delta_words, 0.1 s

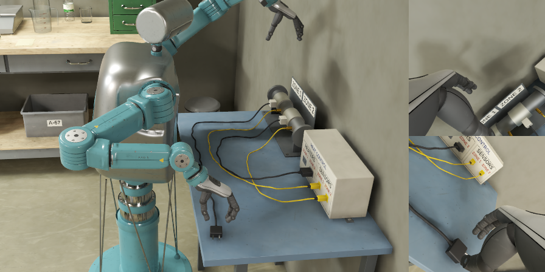R 61 889 1190, 1 99 -12, 100 -1 4, 45, tips 15 17 124, 21 77 125, 5 77 125. L 305 540 1813, 0 100 0, -99 0 -12, 96, tips 15 12 123, 21 -106 124, 4 -106 125. Base. Camera 953, 1 47 88, 100 -3 0

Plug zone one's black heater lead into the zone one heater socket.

R right 0 tipaway 0 close 1t500500500i501500499m500501500 L right 0 B500500500
